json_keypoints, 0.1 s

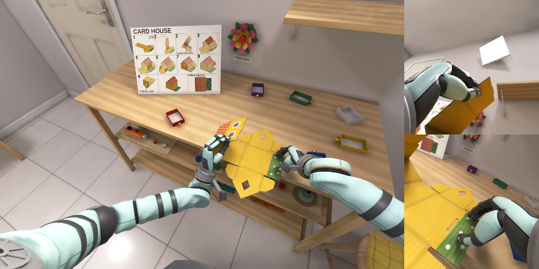R 542 -91 16, 9 41 -91, 100 -5 7, 41, tips 13 13 104, 18 66 105, 4 67 105. L 514 84 111, 82 -53 23, -7 -48 -87, 0, tips 15 -35 104, 19 -44 105, 6 -43 105. Base. Camera 158 27 549, 61 24 -75, 31 -95 -5
{"right": {"points": [531.6, -140.7, 125.1, 511.8, -89.6, 14.1, 572.1, -92.4, 18.6], "thumb": [13.5, 13.2, 104.1], "index": [17.7, 66.1, 105.4], "middle": [3.8, 66.6, 104.9]}, "left": {"points": [415.4, 147.2, 83.5, 513.0, 79.0, 102.1, 514.3, 88.6, 119.6], "thumb": [14.9, -34.8, 104.4], "index": [19.0, -44.4, 104.9], "middle": [5.8, -42.9, 104.8]}, "base": [0.0, 0.0, 0.000]}

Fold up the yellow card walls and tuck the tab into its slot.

{"right": {"points": [532.0, -140.3, 120.9, 511.3, -89.1, 9.9, 572.8, -92.0, 14.3], "thumb": [12.7, 12.4, 104.3], "index": [17.6, 65.7, 105.5], "middle": [3.5, 65.8, 105.3]}, "left": {"points": [412.7, 123.6, 93.2, 510.0, 53.6, 105.0, 511.0, 61.0, 123.5], "thumb": [16.9, -63.8, 88.4], "index": [16.0, -28.5, 96.9], "middle": [3.7, -32.9, 99.1]}}
